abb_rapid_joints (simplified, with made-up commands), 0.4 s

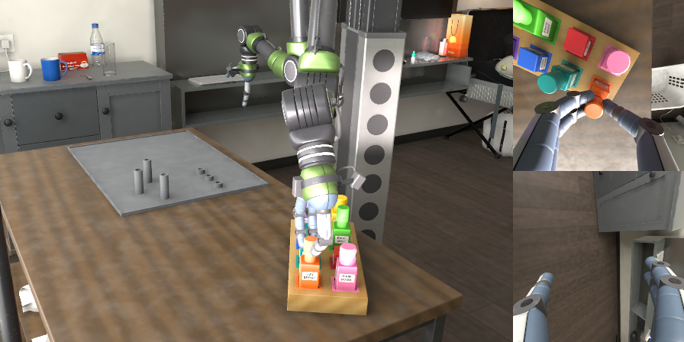R joints 66 -17 125 0 -109 0, 224 -539 79, 26 -58 -77, 31 -71 63, 126, tips 0 -75 146, 12 74 147, -12 74 147. L joints 74 28 79 -15 -74 -156, 220 799 112, 0 -8 -100, -15 99 -8, 11, tips 0 12 143, 12 -14 145, -12 -18 146. Torso joints 635. Base. Camera 431 1627 574, -12 -92 -36, -99 12 2
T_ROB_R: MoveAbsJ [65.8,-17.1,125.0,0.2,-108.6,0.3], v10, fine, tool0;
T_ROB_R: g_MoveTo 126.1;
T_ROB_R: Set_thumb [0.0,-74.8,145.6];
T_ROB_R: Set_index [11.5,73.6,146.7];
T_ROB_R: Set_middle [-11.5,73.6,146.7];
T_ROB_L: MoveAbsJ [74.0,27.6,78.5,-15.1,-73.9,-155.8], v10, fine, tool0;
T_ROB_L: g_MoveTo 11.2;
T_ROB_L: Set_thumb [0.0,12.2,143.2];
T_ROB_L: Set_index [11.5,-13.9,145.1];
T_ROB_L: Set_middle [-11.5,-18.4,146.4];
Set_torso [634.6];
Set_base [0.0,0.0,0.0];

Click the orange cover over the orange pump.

T_ROB_R: MoveAbsJ [65.8,-17.1,124.9,0.2,-108.5,0.3], v10, fine, tool0;
T_ROB_L: MoveAbsJ [73.9,27.7,78.8,-15.1,-74.3,-155.8], v10, fine, tool0;
T_ROB_L: g_MoveTo 0.0;
T_ROB_L: Set_thumb [0.0,9.7,142.2];
T_ROB_L: Set_index [11.5,-11.9,144.6];
T_ROB_L: Set_middle [-11.5,-16.0,146.0];
